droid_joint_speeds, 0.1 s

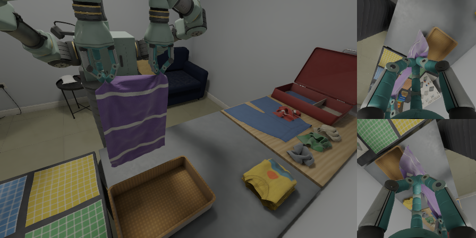R joints 128 21 -99 84 -98 122 80, 473 -86 1295, 0 0 -100, -51 86 0, 0, tips 0 -6 146, 6 1 147, -10 6 147. L joints 120 23 -85 85 -115 137 76, 471 101 1295, 0 0 -100, 49 87 0, 0, tips 0 7 146, 3 -6 146, -6 -5 145. Torso joints 434. Base. Camera 959 -130 1492, -65 45 -61, 52 85 8

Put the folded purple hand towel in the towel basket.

[0.00, 0.00, 0.00, 0.01, 0.00, 0.00, 0.01, 0.70, 0.000, 0.000, 0.000, 0.000, 0.000, 0.000, 0.000, 0.000, 0.000, 0.00, 0.00, 0.00, 0.01, 0.00, 0.00, 0.01, 0.72, 0.000, 0.000, 0.000, 0.000, 0.000, 0.000, 0.000, 0.000, 0.000, 0.000, 0.000, 0.000, 0.00]
